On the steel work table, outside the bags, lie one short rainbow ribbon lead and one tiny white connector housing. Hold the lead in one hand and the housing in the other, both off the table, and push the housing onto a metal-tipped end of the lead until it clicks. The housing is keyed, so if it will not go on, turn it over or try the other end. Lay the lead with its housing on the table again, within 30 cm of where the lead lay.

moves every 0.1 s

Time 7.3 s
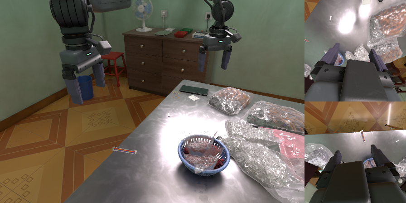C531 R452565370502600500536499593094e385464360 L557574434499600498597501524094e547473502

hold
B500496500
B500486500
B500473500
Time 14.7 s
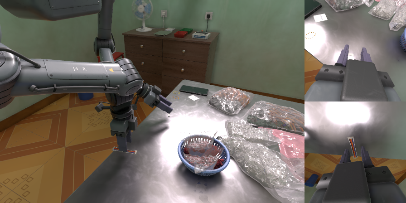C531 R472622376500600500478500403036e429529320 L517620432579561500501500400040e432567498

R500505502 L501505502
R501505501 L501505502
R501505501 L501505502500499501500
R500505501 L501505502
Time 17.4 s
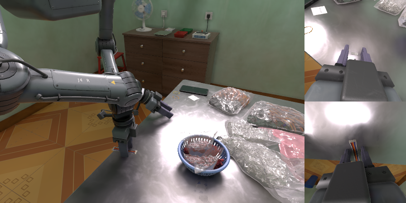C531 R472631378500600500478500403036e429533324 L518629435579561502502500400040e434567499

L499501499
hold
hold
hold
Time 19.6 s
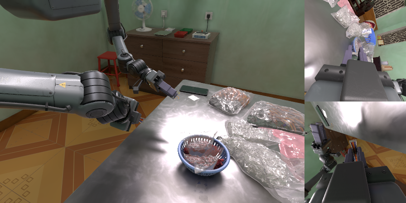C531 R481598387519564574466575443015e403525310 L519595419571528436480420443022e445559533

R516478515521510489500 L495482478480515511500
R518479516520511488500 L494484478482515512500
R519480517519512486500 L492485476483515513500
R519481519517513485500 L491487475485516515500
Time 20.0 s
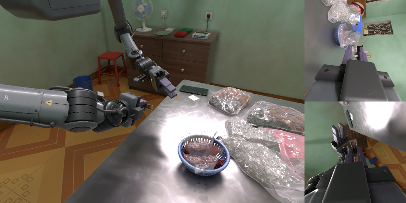C531 R489589395541534585475594475015e394531313 L516587408550517415486405473022e455557536

R519482519515513485500 L491488476488517516500
R519484518512512486500 L492490477490516515500
R516488516510511488500 L493492480492513514500
R511492512507508491500e498515514 L494494485495509510500e518500492
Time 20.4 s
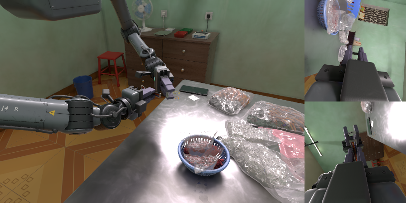C531 R497582403561507579493600497015e390541321 L513583398526511404505401490022e465557533

R506495507504505494500 L496497491497506506500e513499495
R504497503 L499499496
L499499499500501501500
hold
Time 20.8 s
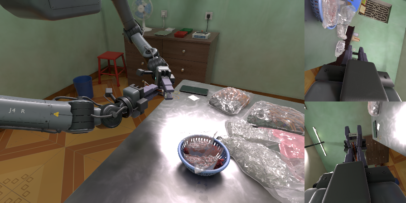C531 R499580404564500577499600501015e390543324 L511582396520510402510401492022e468557532

R499501500500501500500 L501500500
hold
hold
R503496497500501500500
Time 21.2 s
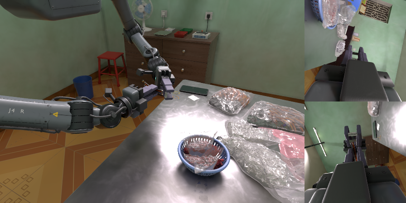C531 R498581404565500576499600501015e390544324 L512582396520510402510401492022e469557532

R506494495500502500500
R505496495
R504499497
R502501499
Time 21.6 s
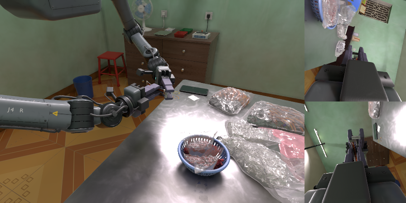C531 R500579403566500575499600501015e390543323 L512582396520510402510401492022e469557532

R501502501
hold
R500502500
R500503500
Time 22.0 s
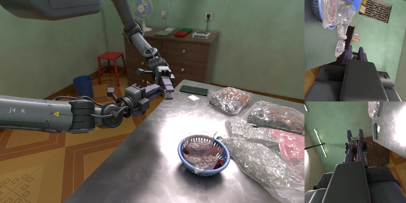C531 R501580403566500575499600501015e390544324 L512582396520510402510401492022e468557532

R501503501
R501502501
R500501501
R500502500
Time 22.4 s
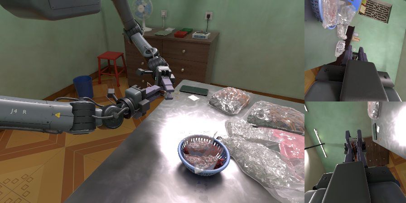C531 R501581403566500575499600501015e390544324 L512582396520510402510401492022e469557532

R500502500
R500502500501500501500
R500502500
R500503499501500501500
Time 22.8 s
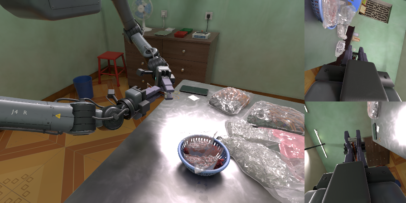C531 R501581403566500575498600502015e391545325 L512582396520510402510401492022e469557532

hold
R500501499502500503500 L500498500499500500500
R501500499503500505500
R501500498503500505500
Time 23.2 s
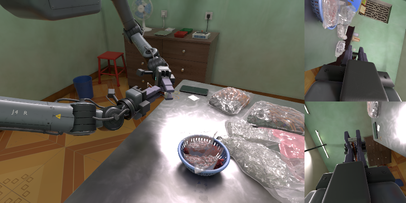C531 R501581403566500575495600505015e391545325 L512582396520510403510401492022e468557532

R501500498
R501500498501501503500
R501499499502501503500
hold
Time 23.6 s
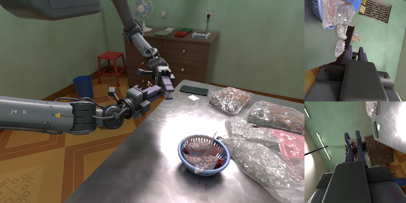C531 R502580402567500575491599508015e390545325 L512582396520510402510401492022e468557532

hold
L500500500500500500512
hold
R501500500
hold
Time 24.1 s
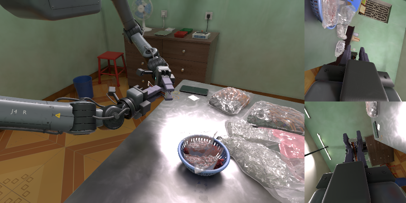C531 R502581402567500575490599508015e390545325 L512581396520510402510401492034e468557532

hold
hold
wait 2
L499501497500504500500
L499501495499508501500
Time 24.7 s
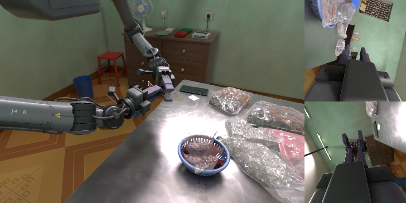C531 R502581402567500575490599508015e390545325 L511582395516509402509401492034e470557531

L499500493499511501500
L496500492499514501500
L495500492498516501500
L494500492498518502500
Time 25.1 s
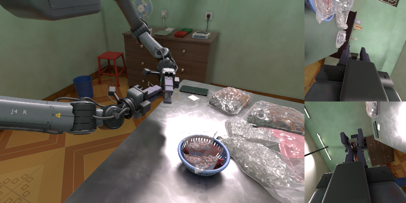C531 R502580402567500575490599508015e390545325 L510582392494507400510401493034e479555528

L492500492499519502500
L492499493499518501500
L491500494498517501500
L490500495498515501490
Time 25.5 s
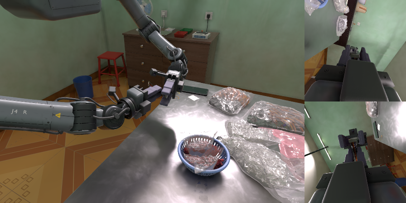C531 R502580402567500575490599508015e390545325 L506582389467504406510401493034e492553519

L492499497499512501500
L494499499500509501500
L497500500500505500500
hold
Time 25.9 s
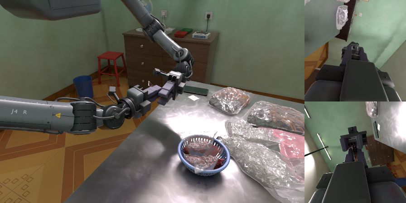C531 R502580402567500575491599508015e390545325 L504581388457503410509401492024e497550514

hold
hold
hold
R501500499
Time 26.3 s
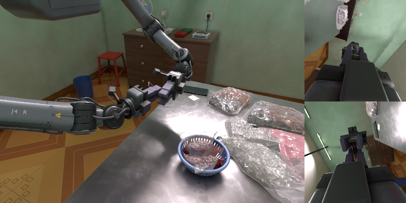C531 R502580402567500575490599508015e390545325 L504581388457503410509401492024e498550514

R503500497
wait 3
L499500500500500500490
L500500500500500500490
L500500500500500500490
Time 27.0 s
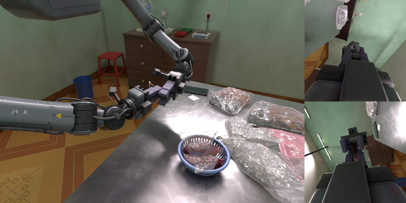C531 R502580402566500575490599508015e391545325 L504581388457503410509401492026e498550514

hold
hold
hold
R501500499
R502500498
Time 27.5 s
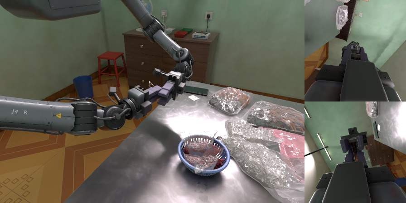C531 R503580402566500575490599508015e391545325 L504581388457503410509401492026e498550514

R504500496
R505500495
R505500494
R505501494
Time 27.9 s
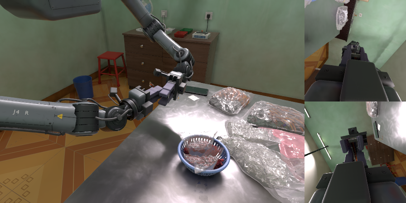C531 R503580401566500576490599508015e392545325 L505581388457503410509401492026e498550513

R505501494
R506501493
R506500493
R507500492
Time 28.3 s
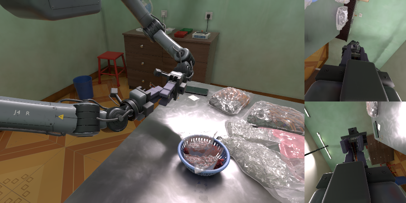C531 R504580401565500576490599508015e392545325 L505581387457503410509401492026e498550513

hold
hold
R504501494
R502501497
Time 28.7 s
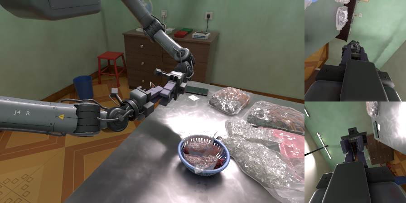C531 R504580401565500576491599508015e393545325 L505581387457503410509401492026e498550513

R500501499
R498500502
R498500502
hold
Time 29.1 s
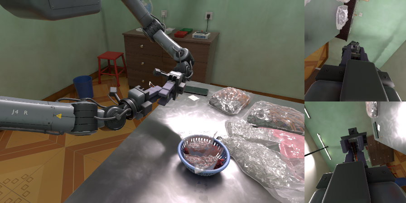C531 R503580401567500575491599508015e391545325 L504581388457503410509401492026e498550514

hold
hold
L500500500500500500510
hold
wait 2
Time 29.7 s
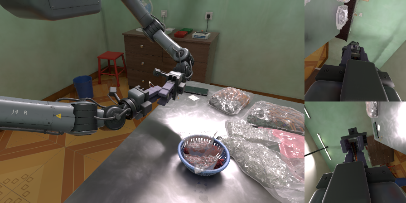C531 R503580402567500575491599508015e391545325 L504581388457503410509401492029e498550514

hold
L500500500
hold
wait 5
L501500500500501500500
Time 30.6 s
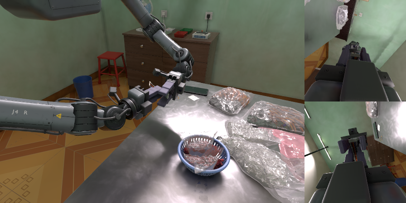C531 R503581402567500575490599508015e391545325 L504582388457503410509401492036e498550514

L504500501500504501500
R500500500 L507500502500506501500
L510501502499508501500
L511501502499509501500
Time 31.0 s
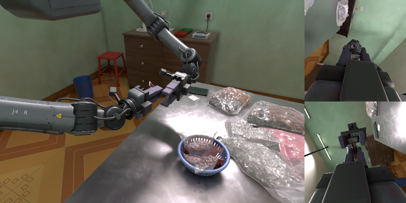C531 R503581402567500575490599508015e391545325 L507582389448501415510401492036e503547509

L511500501499509501500
L510501501500509500500
L508501500500507500500
L506500499500504500464
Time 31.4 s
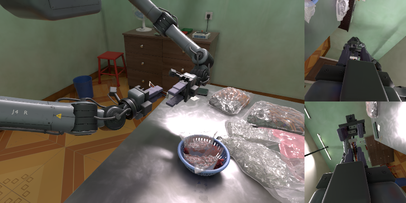C531 R503580402567500575491599508015e391545325 L511582389439501421510401492036e512541499

L502501500500502500500
hold
hold
hold
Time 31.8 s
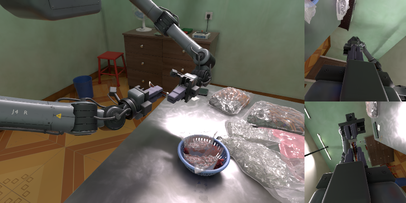C531 R503581402567500575490599508015e391545325 L512582389438500422510401492000e513540497

hold
hold
hold
R503500497
R506501494
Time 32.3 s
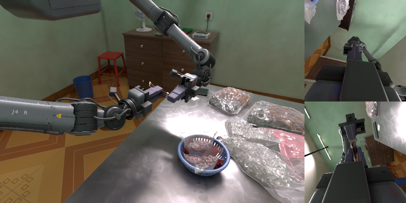C531 R503581401567500575490599508015e391545325 L512582389438500422510401492000e513540497

R507501493
R508500493 L499499500
R507500492
R507501492
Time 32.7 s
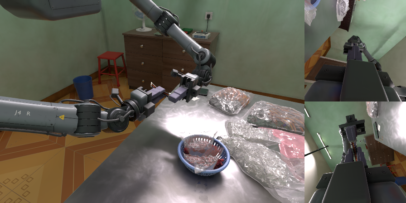C531 R505580400565500576490599509015e393545325 L513582389439501421509401492000e513540497

R507501492499502500500
R507501493
R507501492
R507501492
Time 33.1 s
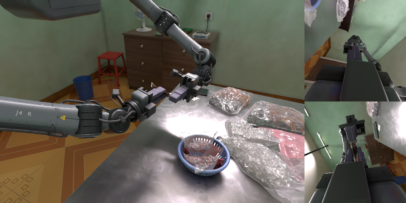C531 R505581400564499577491599508015e394545325 L513582388439501421509401492000e513540497

hold
hold
R504501495
R500501498
R498501501
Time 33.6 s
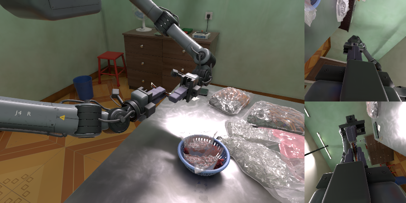C531 R505581400565500576491599508015e393545325 L513582389439501421509401492000e513540497

R496501503
R498500503
hold
L500500500
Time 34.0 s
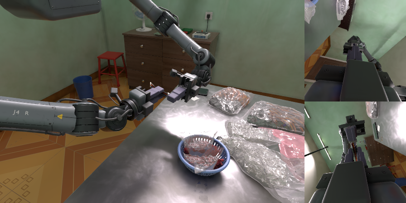C531 R504581401566500575491599508015e391545325 L512582389438501422510401492000e513540497

R499500500
hold
hold
R497500498e499496496 L504500503500500500540
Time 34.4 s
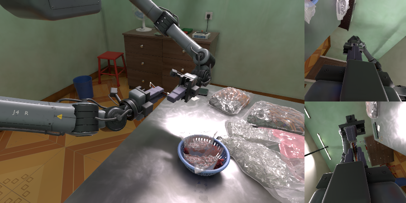C531 R503581401566500575491599508015e391545325 L512582389438500422510401492000e513540497

R493500496 L508500507
R489501493498499503500 L513500512501499500500
R486503491495497506500 L518501516503498499500
R486506491491493511500 L520501518506495497500
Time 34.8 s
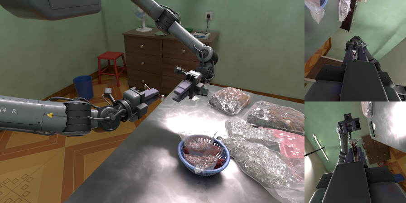C531 R498582397564509577484599502015e389541321 L518582395440504420509401489026e514537500

R489510491488490515500 L520501518510491495500
R490514491484489517500 L520502520513488493500
R489517491482489517500 L521502521514487493500
R489518489480489516500 L521501520514487493500e493493538
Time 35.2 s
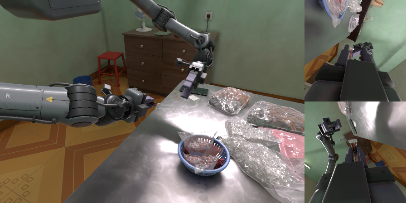C531 R493588393544542579462589474015e395532314 L527583404457526414503405470040e511538516

R489520488479489515500 L520501520514487493500
R490521488478489513500 L520500520514488493500
R490523488477489511500 L517501519513489494500
R490524487476489510500 L514501514509491495500
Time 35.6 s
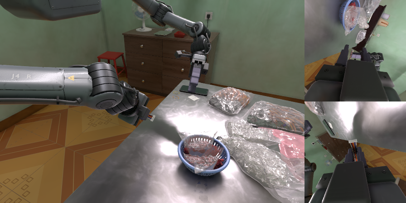C531 R489598387522574564455566440015e407527312 L535583413476547415501412452040e508533529

R490525487476489509500e536494504 L508501509506494497500
R491527487476489507500e536495507 L504500504
R491528486475488505500
R492529486474488504500
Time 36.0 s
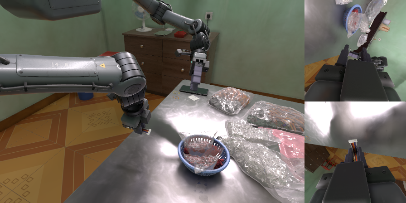C531 R484610381505594534463534413015e422526315 L537583414480550416501414449040e508532532

R492529486475488503500
R494529487477489502500
R495530489481491501500
R497528493487495501500
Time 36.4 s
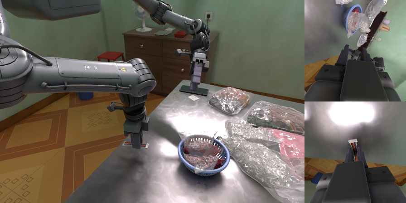C531 R482623376500600503477503403015e433529323 L537583414480550416501414449040e508532532

R497524497494498500500
R499518499498499500500
R499512500
R500506501
